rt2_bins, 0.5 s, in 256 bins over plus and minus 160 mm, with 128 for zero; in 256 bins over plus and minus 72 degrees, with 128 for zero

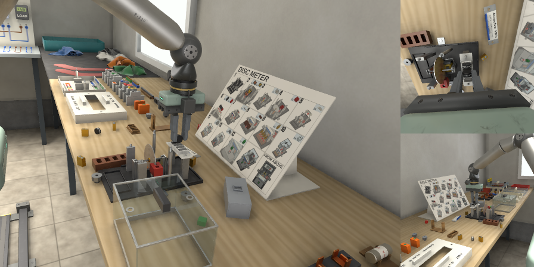R 555 -203 111, 0 0 -100, 100 0 0, 20. Base. Camera 229 -834 414, 49 79 -38, 87 -49 10

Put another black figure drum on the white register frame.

0 128 128 122 128 128 127 229 128 128 128
